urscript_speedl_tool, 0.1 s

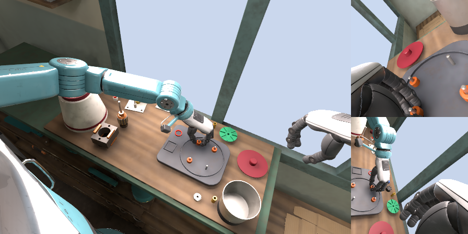R 292 362 227, 0 100 0, -31 0 95, 23, tips 15 28 124, 24 65 125, 6 66 125. L 123 606 404, 6 100 -1, -99 6 11, 11, tips 15 -33 125, 24 -59 126, 6 -58 125. Base. Camera 657, 5 76 64, 100 -7 0

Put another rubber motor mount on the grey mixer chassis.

speedl(in_tool([0.000, 0.000, 0.000, 0.00, 0.00, 0.00]), a=5) # right
rq_move(195) # right
set_thumb([0.000, 0.000, 0.000]) # right
set_index([0.000, 0.000, 0.000]) # right
set_middle([0.000, 0.000, 0.000]) # right
speedl(in_tool([0.001, -0.003, -0.021, 0.00, 0.00, 0.00]), a=5) # left
rq_move(220) # left
set_thumb([0.000, 0.016, 0.001]) # left
set_index([0.001, -0.013, 0.003]) # left
set_middle([0.000, -0.013, 0.003]) # left
set_base([0.000, 0.000, 0.00])
